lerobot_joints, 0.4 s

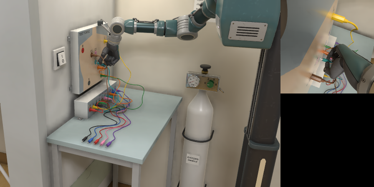R joints 32 51 -30 77 43 -76 125, 599 -417 209, 48 39 -78, -19 -83 -53, 0, tips 16 35 106, 19 55 108, 7 45 62, -10 43 56, -22 42 51. Torso joints 901. Base. Camera 222 1074 656, 11 -93 -36, -99 -13 4
{"j1.pos": 32.0, "j2.pos": 50.8, "j3.pos": -29.9, "j4.pos": 77.1, "j5.pos": 43.2, "j6.pos": -76.4, "j7.pos": 125.0, "grip.pos": 0, "thumb_x.pos": 15.8, "thumb_y.pos": 35.4, "thumb_z.pos": 105.6, "index_x.pos": 19.0, "index_y.pos": 55.4, "index_z.pos": 107.6, "middle_x.pos": 6.6, "middle_y.pos": 45.3, "middle_z.pos": 62.4, "ring_x.pos": -9.9, "ring_y.pos": 42.5, "ring_z.pos": 55.9, "little_x.pos": -21.8, "little_y.pos": 41.6, "little_z.pos": 51.0, "t1.pos": 901.3, "forward.pos": 0.0, "left.pos": 0.0, "turn_left.pos": 0.0}

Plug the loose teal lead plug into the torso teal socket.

{"j1.pos": 30.5, "j2.pos": 51.0, "j3.pos": -29.0, "j4.pos": 79.5, "j5.pos": 40.5, "j6.pos": -75.0, "j7.pos": 130.3, "grip.pos": 0, "thumb_x.pos": 21.8, "thumb_y.pos": 62.6, "thumb_z.pos": 87.5, "index_x.pos": 24.8, "index_y.pos": 30.3, "index_z.pos": 86.5, "middle_x.pos": 6.6, "middle_y.pos": 45.3, "middle_z.pos": 63.2, "ring_x.pos": -10.1, "ring_y.pos": 42.4, "ring_z.pos": 56.0, "little_x.pos": -21.3, "little_y.pos": 41.4, "little_z.pos": 51.3, "t1.pos": 901.4, "forward.pos": 0.2, "left.pos": -0.1, "turn_left.pos": 0.0}
